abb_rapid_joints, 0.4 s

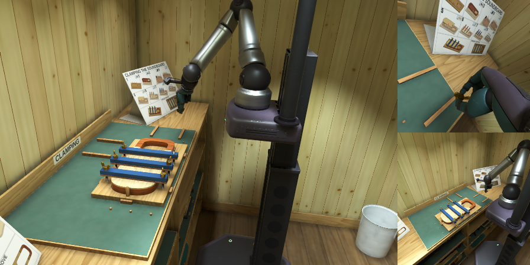R joints 71 46 59 133 -111 60 132, 387 -187 143, 0 -1 -100, 43 -90 1, 5, tips 16 32 124, 16 61 126, 6 44 65, -10 42 58, -22 41 52. Torso joints 833. Base. Camera 115 1186 647, 12 -91 -41, -99 -15 5
MoveAbsJ [70.8,46.3,59.0,133.1,-110.7,60.4,132.0], vmax, fine, tool0;
g_MoveTo 5.3;
Set_thumb [16.0,32.2,124.1];
Set_index [15.6,60.6,125.9];
Set_middle [6.5,44.4,65.1];
Set_ring [-10.1,42.1,57.9];
Set_little [-21.5,40.9,52.4];
Set_torso [832.5];
Set_base [0.0,0.0,0.0];

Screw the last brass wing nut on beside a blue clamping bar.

MoveAbsJ [52.1,49.3,63.7,140.5,-106.7,72.5,145.7], vmax, fine, tool0;
g_MoveTo 0.0;
Set_thumb [16.7,36.9,123.2];
Set_index [16.4,55.7,124.7];
Set_middle [6.5,43.7,69.1];
Set_ring [-10.1,41.5,60.3];
Set_little [-21.5,39.9,55.4];
Set_base [0.0,0.1,0.0];
